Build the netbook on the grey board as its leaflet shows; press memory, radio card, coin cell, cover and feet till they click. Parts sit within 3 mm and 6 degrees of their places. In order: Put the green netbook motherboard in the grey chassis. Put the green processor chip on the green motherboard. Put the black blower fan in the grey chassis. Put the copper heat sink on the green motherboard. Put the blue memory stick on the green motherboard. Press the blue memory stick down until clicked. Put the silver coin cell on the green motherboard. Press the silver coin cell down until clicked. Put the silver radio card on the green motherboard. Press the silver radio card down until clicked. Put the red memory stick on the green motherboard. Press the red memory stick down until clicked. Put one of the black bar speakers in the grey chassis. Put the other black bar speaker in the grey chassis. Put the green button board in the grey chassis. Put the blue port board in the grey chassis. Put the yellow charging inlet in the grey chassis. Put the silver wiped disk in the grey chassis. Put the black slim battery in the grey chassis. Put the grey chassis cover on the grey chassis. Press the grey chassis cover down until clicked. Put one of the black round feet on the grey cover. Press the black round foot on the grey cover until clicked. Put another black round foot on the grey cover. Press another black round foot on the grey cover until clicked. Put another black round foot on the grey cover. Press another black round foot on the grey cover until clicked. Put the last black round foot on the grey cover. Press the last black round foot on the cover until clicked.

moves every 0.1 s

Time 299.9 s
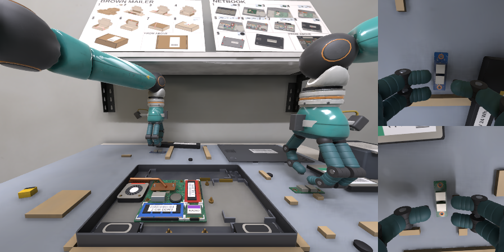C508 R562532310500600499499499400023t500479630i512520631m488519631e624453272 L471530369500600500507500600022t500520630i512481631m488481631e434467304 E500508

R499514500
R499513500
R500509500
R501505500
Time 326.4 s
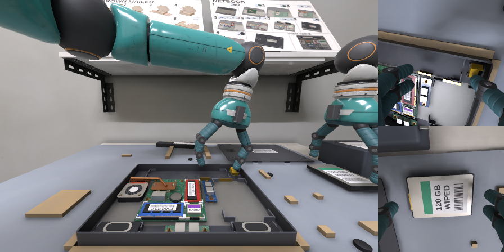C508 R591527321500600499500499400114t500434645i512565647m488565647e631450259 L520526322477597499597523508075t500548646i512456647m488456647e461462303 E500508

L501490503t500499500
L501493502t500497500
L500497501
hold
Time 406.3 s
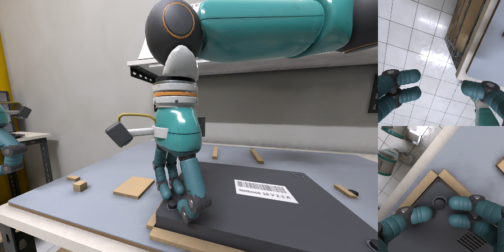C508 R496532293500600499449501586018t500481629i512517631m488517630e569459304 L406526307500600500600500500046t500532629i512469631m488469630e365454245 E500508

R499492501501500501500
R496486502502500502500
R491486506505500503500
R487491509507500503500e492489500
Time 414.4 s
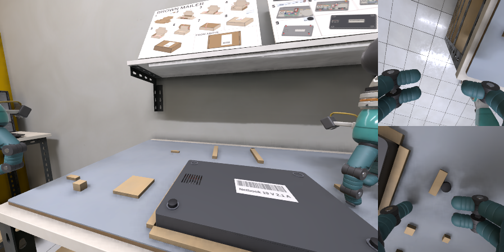C508 R581532301499600499596501526051t500452645i512520630m488519630e634450252 L406525307500600500600500500046t500532629i512469631m488469630e365453245 E500508

Rt500494500
Rt500491501i500498499m500498499
Rt500501503i500494498m500494498
Rt500512503i500491496m500491496
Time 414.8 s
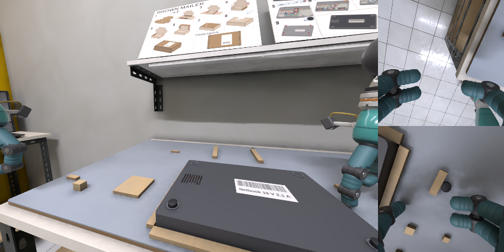C508 R581532301499600499596501526057t500443647i512518630m488517630e634450252 L406525307500600500600500500046t500532629i512469631m488469630e365453245 E500508

Rt500517501i500492496m500492496
Rt500513500
Ri500498499m500498499
Ri500499500
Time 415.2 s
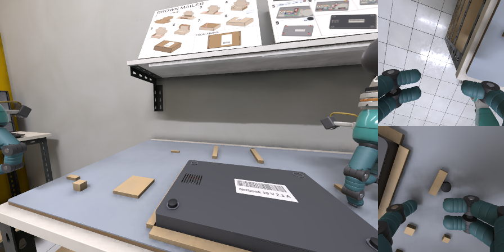C508 R581532301499600499596501526032t500460648i512510626m488509626e634450252 L406525307500600500600500500046t500532629i512469631m488469630e365453245 E500508

hold
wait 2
R504499506500497498500i500501502m500501502
R509498513501494497500t500499500i500510510m500510510
R515497520503490495500t500496499i500523517m500523517
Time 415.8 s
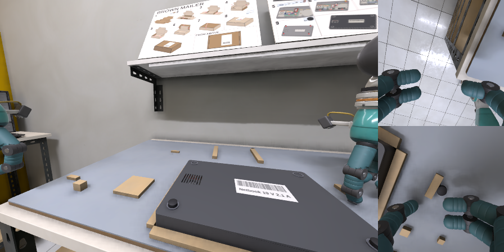C508 R583532304502600500595498531034t500460648i512512629m488512629e633450254 L406525307500600500600500500046t500532629i512469631m488469630e365453245 E500508

R519496524503488494500t500494498i500528516m500528516e496497507
R520496527503487493500
R520497527503488493500t500499498i500515505m500515505
R515502521503493494500t500511497i500508502m500508502
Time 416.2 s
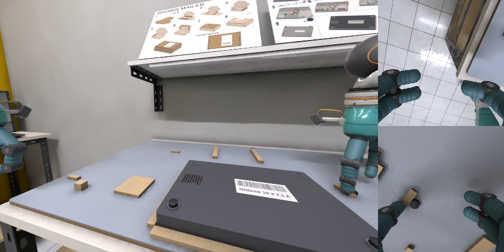C508 R591531314510599504587490548084t500438646i512539646m488539645e632449257 L406525307500600501600500500046t500532629i512469631m488469630e365454245 E500508

R510505514503497496500t500521497
R507504510t500528499
Rt500532501
R507503506t500535502
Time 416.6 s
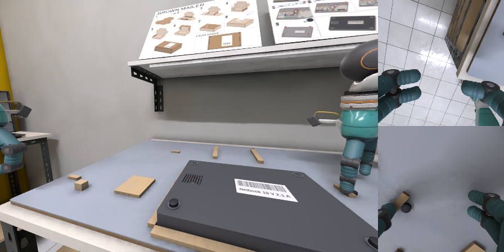C508 R592531315511599505584488553093t500433641i512544647m488543646e632450258 L406525307500600501600500500046t500532629i512469631m488469630e365454245 E500508

R506502505t500539502
R506502502t500542501
R506503500t500544500
R507503498t500544499
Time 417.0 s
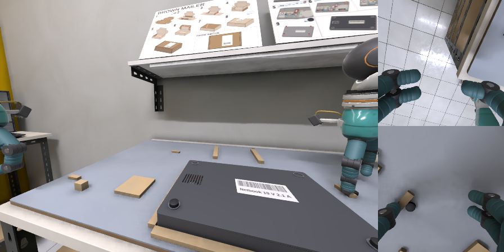C508 R591531314510599505585489552087t500439643i512544647m488543646e632450257 L406526307500600501600500500046t500532629i512469631m488469630e365454245 E500508

R508504496t500543498
R509505495
R510505494
hold
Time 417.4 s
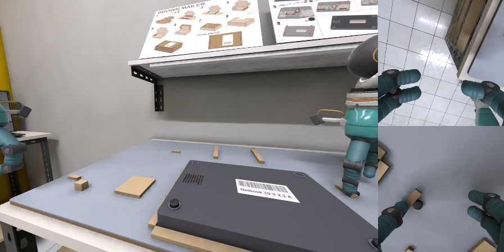C508 R589531312509599506586489550078t500448645i512544647m488543646e633449255 L406526307500600500600500500046t500532629i512469631m488469630e365454245 E500508

R513504497t500518500i500496494m500496494
R511502496500501497500t500507500i500488484m500488484
R507500493499503499500t500504500i500489485m500489485
R494501484497510503500t500504500i500490490m500490490
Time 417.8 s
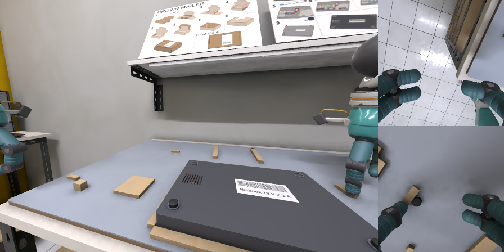C508 R590531310509599506588489546069t500447645i512532634m488532634e633449254 L406526307500600500600500500046t500532629i512469631m488469630e365453245 E500508

R481504477496516507500i500490497m500490497
R478505479496515508500i500489499m500489499
R484504485497510506500t500505500i500499499m500499499
R492502492498505503500t500513499i500499498m500499498
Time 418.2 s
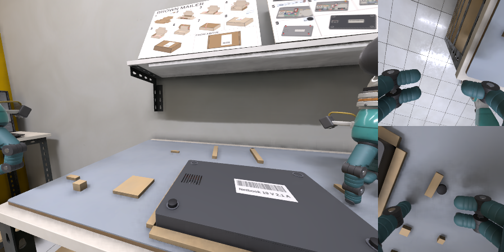C508 R582532302500600499596500528054t500452645i512523631m488523630e633449253 L406525307500600500600500500046t500532629i512469631m488469630e365453245 E500508

Rt500504499i500496500m500496500
Rt500498501i500496501m500496501
Rt500488501i500496501m500496501
Rt500489500
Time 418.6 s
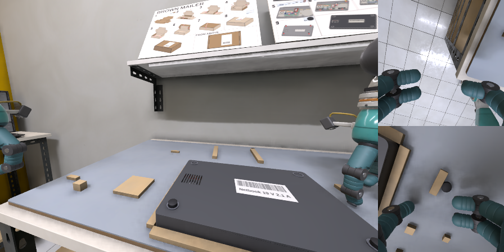C508 R581532301499600499596501527049t500454646i512520631m488520631e633449253 L406525307500600500600500500046t500532629i512469631m488469630e365453245 E500508

Rt500491500
Rt500492501
Rt500496502i500496498m500496498
Rt500508503i500492496m500492496
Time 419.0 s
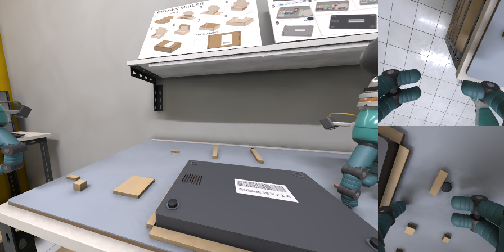C508 R581532301499600499596501527058t500443646i512519630m488519630e633449253 L406525307500600500600500500046t500532629i512469631m488469630e365453245 E500508

Rt500516502i500490495m500490495
Ri500493497m500493497
hold
Rt500504500m500499500
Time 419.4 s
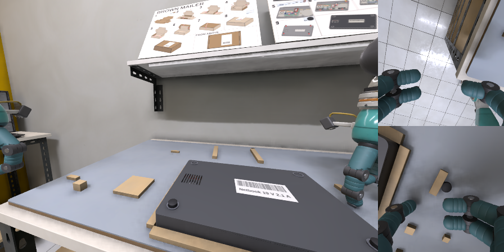C508 R581532301499600499596501527035t500458648i512510626m488510626e633449253 L406525307500600500600500500046t500532629i512469631m488469630e365453245 E500508

hold
hold
R504499506501497498500i500500501m500500501
R510498513502494497500t500499499i500508508m500508508
R515497520503491495500t500497498i500523517m500523517
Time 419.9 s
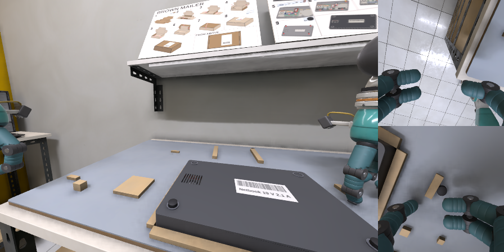C508 R583532304502600500595499531034t500460648i512511628m488511628e633449254 L406525307500600500600500500046t500532629i512469631m488469630e365453245 E500508

R518496524503488493500t500496497i500529517m500529517
R519496526503487493500t500496498
R520497527503488493500t500497499i500516505m500516505
R516502522503493494500t500510497
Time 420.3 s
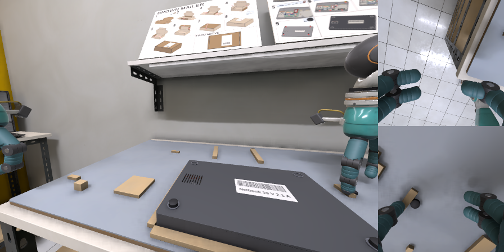C508 R591531314510599504587490548084t500439645i512539645m488539645e632450257 L406525307500600501600500500046t500532629i512469631m488469630e365454245 E500508

R510505515503497496500t500521496
Rt500528499
R506503508t500532501
R506502507t500535502
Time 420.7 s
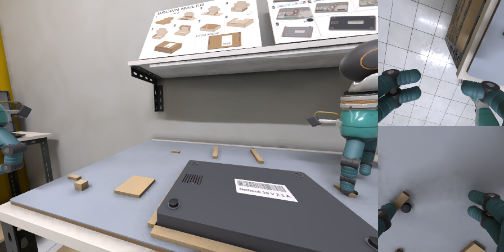C508 R592532315511599505584488553094t500433640i512544646m488544647e632451258 L406525307500600501600500500046t500532629i512469631m488469630e365454245 E500508

R506502505t500539502
R506502503t500542502
R506502501t500544501
R507503498t500545499
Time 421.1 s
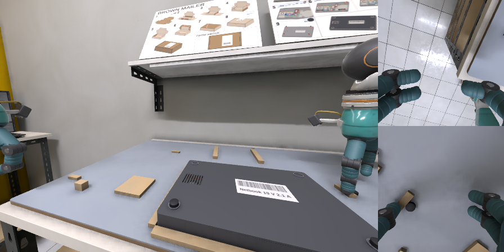C508 R590531314510599505585489552087t500439643i512544646m488544647e632451257 L406526307500600501600500500046t500532629i512469631m488469630e365454245 E500508

R508504497
R509505496
R510505495t500538497
R512505496
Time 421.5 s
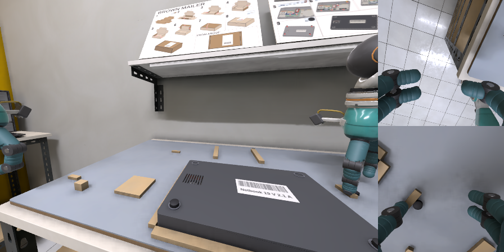C508 R589531312509599506586489550079t500448645i512544646m488544647e633450256 L406526307500600500600500500046t500532629i512469631m488469630e365454245 E500508

R513505497t500518500i500496494m500496494
R511502496500501497500t500507500i500488484m500488484
R507500493499504499500t500504500i500489485m500489485
R494501484497510503500t500504500i500490490m500490490
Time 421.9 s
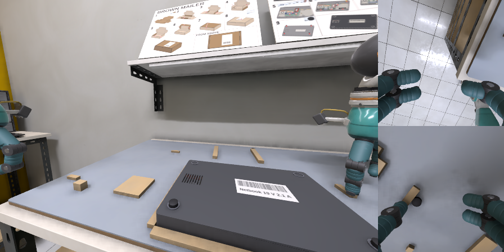C508 R590530311509599505588489546069t500446645i512532634m488532634e633450254 L406525307500600500600500500046t500532629i512469631m488469630e365453245 E500508

R481504476496515507500i500490497m500490497
R478505478496515507500i500489499m500490499
R484504485497511505500t500505500i500499499m500499499
R492502493498505503500t500512499i500499498m500499498
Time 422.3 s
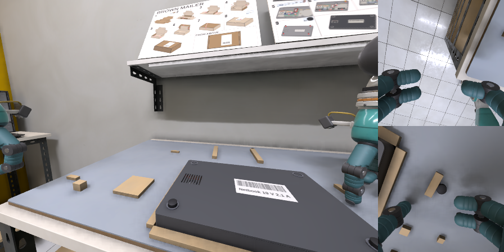C508 R582532302501600499596499528054t500452645i512523630m488523631e633450253 L406525307500600500600500500046t500532629i512469631m488469630e365453245 E500508

Rt500504499i500496500m500496500
R500500500t500498501i500496501m500496501
Rt500489501i500496501m500496501
Rt500489500
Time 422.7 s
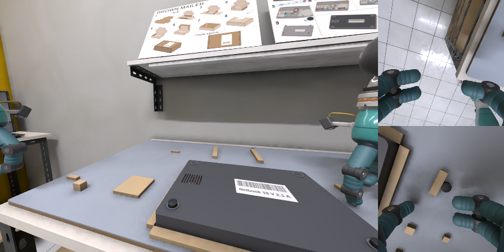C508 R581532301500600498596501527050t500454646i512520631m488521631e633450253 L406525307500600500600500500046t500532629i512469631m488469630e365453245 E500508

Rt500491500m500498500
Rt500492500m500499500
Rt500495502i500496498m500496498
Rt500507503i500492497m500493497
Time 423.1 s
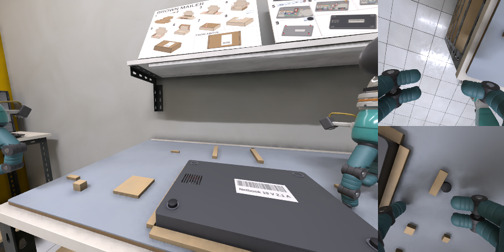C508 R581532301500600498596501527059t500443646i512519630m488519630e633450253 L406525307500600500600500500046t500532629i512469631m488469630e365453245 E500508

Rt500516502i500490495m500491495
Ri500493497m500493497
hold
Rt500504500m500498500
